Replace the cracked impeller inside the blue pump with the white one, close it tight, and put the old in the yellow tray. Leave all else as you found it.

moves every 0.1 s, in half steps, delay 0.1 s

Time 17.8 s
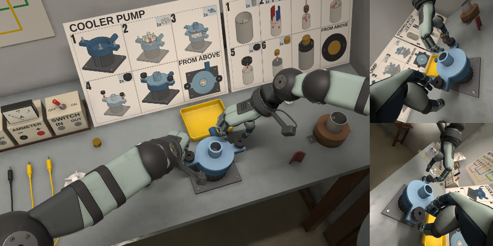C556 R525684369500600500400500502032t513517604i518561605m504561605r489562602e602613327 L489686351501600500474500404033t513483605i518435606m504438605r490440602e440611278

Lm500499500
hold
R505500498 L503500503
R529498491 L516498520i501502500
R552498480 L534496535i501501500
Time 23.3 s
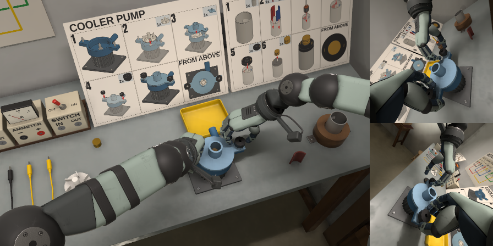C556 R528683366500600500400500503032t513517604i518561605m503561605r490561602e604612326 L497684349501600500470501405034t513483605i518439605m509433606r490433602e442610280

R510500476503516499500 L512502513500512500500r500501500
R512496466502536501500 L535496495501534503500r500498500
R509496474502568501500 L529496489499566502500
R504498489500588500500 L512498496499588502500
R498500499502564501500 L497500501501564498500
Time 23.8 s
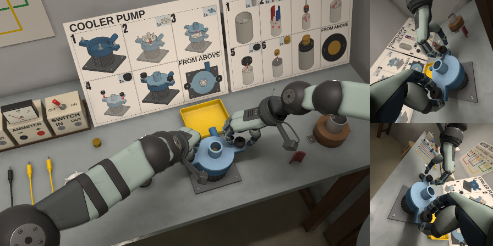C556 R528683363500600500404500528032t513517604i518561605m503561605r490562602e607608323 L496685352500600499450499413031t513483605i518439606m503438605r490439602e441612281

L496500501501528498500
R501500498500504500500
hold
L503498497
hold
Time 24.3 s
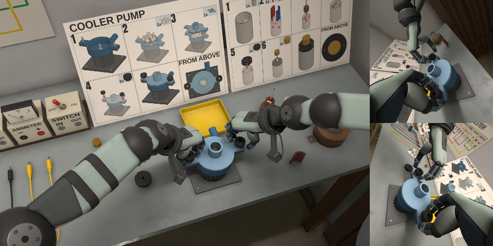C556 R528684363500600500416500554032t513517604i518562605m503562605r490562602e606605321 L496685353500600500427500432031t513483605i518439605m503438605r490438602e440614282

hold
L500500500
R499500497 L501500498
L501500498
hold
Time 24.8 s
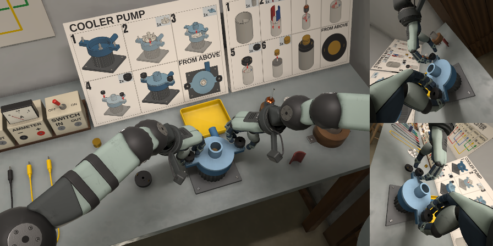C556 R528684363500600500416500554032t513517604i518562605m503562605r490562602e606605321 L496685353500600500427500432031t513483605i518439605m503438605r490438602e440614282

hold
hold
R501500498t500503500i500497500m500497500r500497500 L501500498t500496500i500504500m500504500r500503500
R498500499t500504500i500495500m500495500r500495500 L499500497t500495500i500506500m500505500r500504500
R498498499t500504500m500495500 Lt500495500m500505500r500504500
Rt500504500i500495500m500495500r500495500 Lt500495500m500505500r500504500
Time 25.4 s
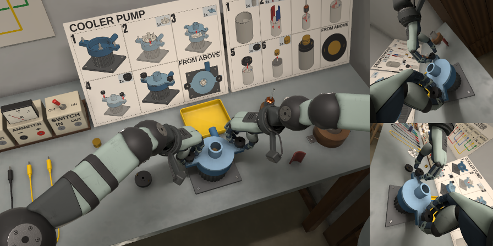C556 R527684363500600500416500554026t513520604i518558605m503558605r490559602e605606321 L496685353500600500427500432025t513479605i518442606m503442605r490441602e439615281

Rt500499500i500495500m500495500r500495500 L501498498t500499500m500501500r500505500
Ri500495500m500500499r500495500 Lt500492498i500506498m500502499r500506500
Rt500507499i500497499m500498499r500496500 Lt501484495i499511497m500504498
R501498496500498500500t501515496i499493497m500496498 L501498498500496500500t502480493i499513496m500506497e497506503
R501494496500486500500e508510507 L501492498502484501500
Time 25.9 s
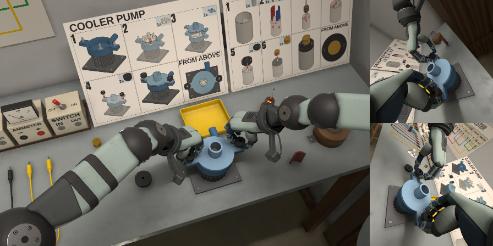C556 R527684363500600500416500554023t513520604i518555606m503557605r490552602e605605321 L496685353500600500427500432021t513477604i518443605m503443605r490448602e439614281

R501490498500468500500 L501490498502468501500t501481494i500514496m501507498r500501500
R501488498499448502500t501513497i500491498m501494498r500499500 L500490500500448500500t501482494
R501488498499436502500t500515496i500490497m501493498 L501488498500436500500i499514496
R501488498500440500500t499517495i500489497 L501486498502440501500
R501492498500454500500t499516496i499492498 L501490498502454501500
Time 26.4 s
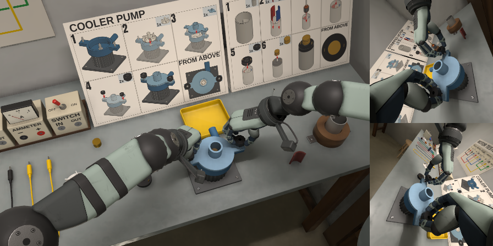C556 R527682363500600500402500518020t514522604i518553605m503556605r490551602e608608323 L496684353500600500459500409020t512476604i518444605m504443606r490449602e441612281

R501484498500476500500t500517495i499492498 L501484498500474500500
R502474501500490500500t500512497i499495499m500494498 L499474496
R513468511500494500500t501512497 L490468481500504500500t503482494i499511497m500508497
R527468524500492500500i500494498 L479468463500510500500t502488496i499507498m500507497
R545486546500490500500 L464486441500512500500
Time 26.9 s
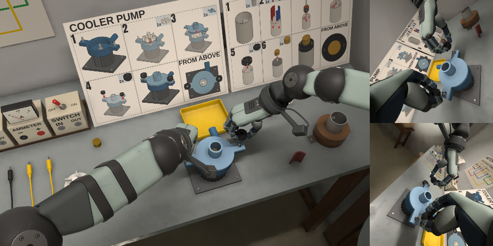C556 R529677365500600500400500500020t512522604i518554605m503557606r490551602e606608323 L494678351500600500472500404019t513476604i518445605m503443606r490449602e444607279

R555510560500488500500 L456512427500512500500m501506498e439538438
R549550553 L461552436500510500500i500507498e443552457
R534582537500496500500t501514496i499493498m501492497 L473582457e458554485
R519600519500498500500t502516495 L486600478497502501500e477550517
R509602505t501512497i499495499m501493498 L496602492t500487497
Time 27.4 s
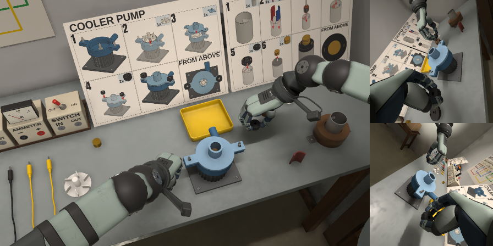C556 R540687377500600500400500493020t512522604i518553605m503557605r490551602e608615328 L485689337501600500465501406020t514477604i518445605m503443605r490449602e431616267

R503590499 L503592497
R501574496i500494498 L503574497
R501552496m500493497 L501554496
R501536496 L501536498
R501516498 L503516499
